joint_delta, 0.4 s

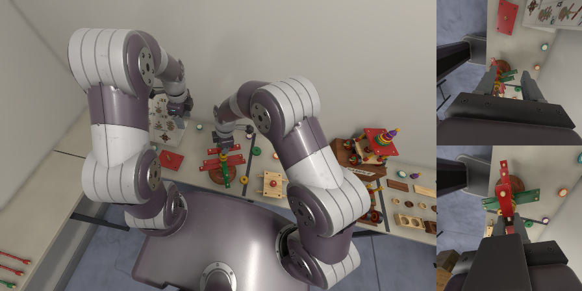R joints -42 32 20 93 0 36 -74, 368 88 259, -1 -1 -100, 90 44 -1, 22. L joints 12 5 30 101 0 44 -102, 401 261 353, 0 0 -100, 100 0 0, 53. Torso joints 855. Base. Camera 7 20 914, 49 13 -86, 25 -97 0

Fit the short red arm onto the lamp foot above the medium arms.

R499508506498505481498490 L501500500500501500499500 B500500500
